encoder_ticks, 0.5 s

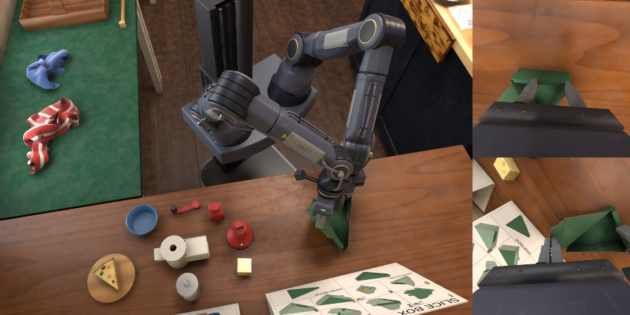R joints -13 37 7 97 -55 57 23, 526 -158 153, 26 -28 -92, -42 83 -37, 2. L joints -21 51 7 96 -36 40 23, 480 -7 62, 12 -8 -99, 51 86 0, 56. Torso joints 530. Base. Camera 669 -533 1116, -42 28 -86, 60 80 -3
1898,2469,2127,3149,1422,2698,2313,2,1811,2625,2122,3138,1634,2498,2308,56,530,0,0,2048

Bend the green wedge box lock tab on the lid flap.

1914,2482,2144,3090,1499,2744,2297,16,1815,2635,2118,3138,1631,2491,2307,56,529,0,0,2048
